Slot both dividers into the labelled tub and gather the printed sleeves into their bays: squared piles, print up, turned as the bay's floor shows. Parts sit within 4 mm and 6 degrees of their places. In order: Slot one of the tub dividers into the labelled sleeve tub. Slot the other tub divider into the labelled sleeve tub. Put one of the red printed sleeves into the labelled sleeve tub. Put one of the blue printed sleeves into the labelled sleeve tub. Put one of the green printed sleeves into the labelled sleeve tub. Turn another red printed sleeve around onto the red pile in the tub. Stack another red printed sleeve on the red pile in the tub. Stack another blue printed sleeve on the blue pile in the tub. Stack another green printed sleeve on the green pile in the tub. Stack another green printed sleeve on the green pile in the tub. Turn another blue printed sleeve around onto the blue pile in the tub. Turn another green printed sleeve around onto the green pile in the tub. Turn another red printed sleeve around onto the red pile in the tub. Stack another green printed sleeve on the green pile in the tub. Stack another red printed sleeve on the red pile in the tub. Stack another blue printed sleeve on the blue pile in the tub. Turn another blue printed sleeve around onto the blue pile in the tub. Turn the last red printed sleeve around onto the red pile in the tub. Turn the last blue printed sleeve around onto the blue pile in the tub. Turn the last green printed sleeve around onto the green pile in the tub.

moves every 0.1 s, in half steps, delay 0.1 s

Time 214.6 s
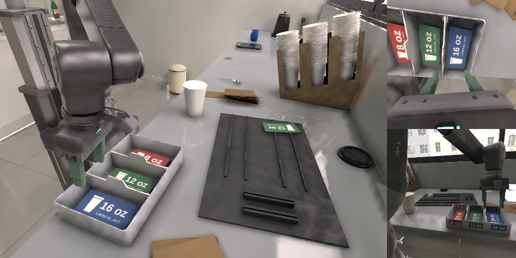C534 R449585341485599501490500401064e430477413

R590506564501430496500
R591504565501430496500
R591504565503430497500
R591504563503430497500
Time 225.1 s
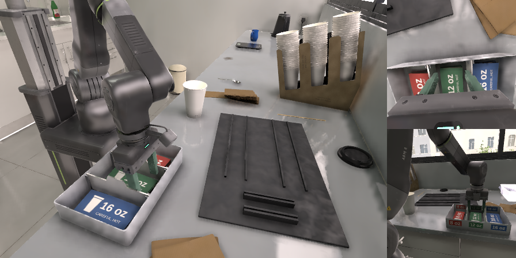C534 R474603348510599496463500407066e438480410

R499426504499500502510
R496414505500500503500
R491410511502500504521
R476420530502500507500
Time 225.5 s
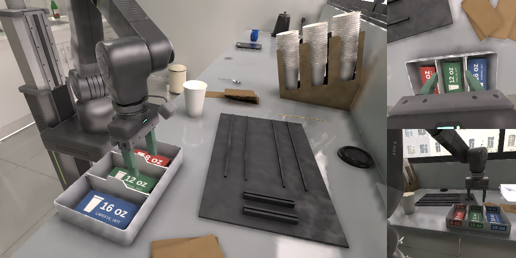C534 R473585349508600497463500407078e432476418

R462436551502500507510
R449454567503500505500
R444466573503500505510
R445474571501500506500
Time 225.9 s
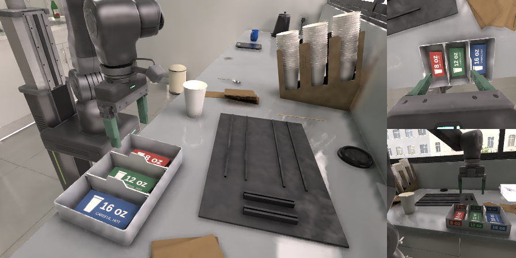C534 R464573361504600498463500407106e421472431

R449478567501500506503
R462484551502500504500
R475490534503500503500
R487494516
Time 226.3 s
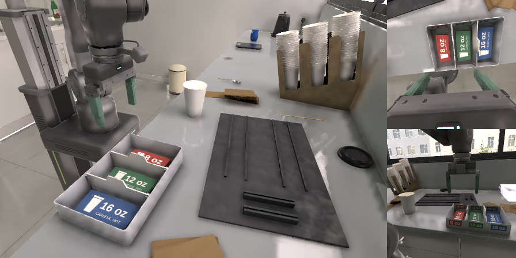C534 R455568373501600499463499407110e409470444

hold
hold
hold
hold
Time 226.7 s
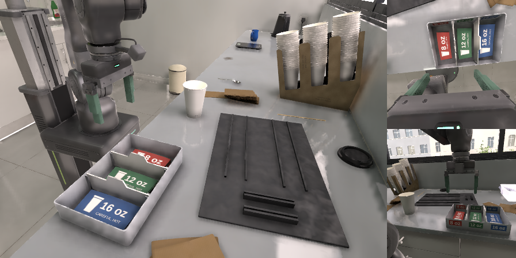C534 R453568374501600500463500407110e408470445

hold
R502502501
hold
R500500500
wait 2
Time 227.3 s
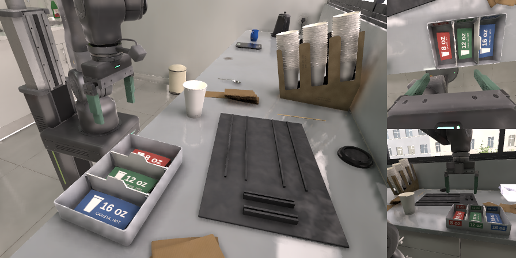C534 R454568374501600500463500407110e408470445

hold
hold
hold
hold
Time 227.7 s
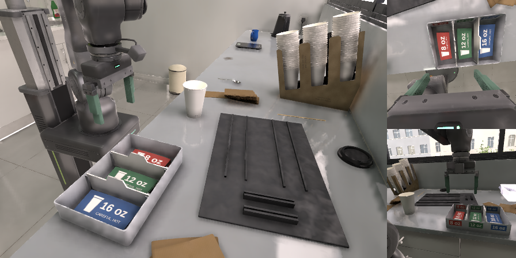C534 R454568374501600500463500407110e408470445

hold
hold
hold
hold
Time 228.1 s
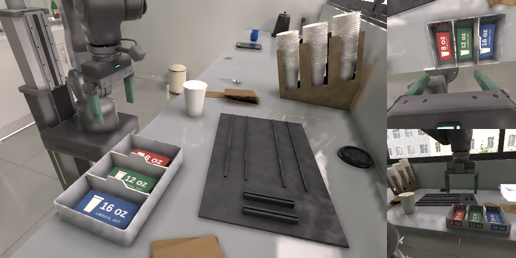C534 R454568374501600500463500407110e408470445

done
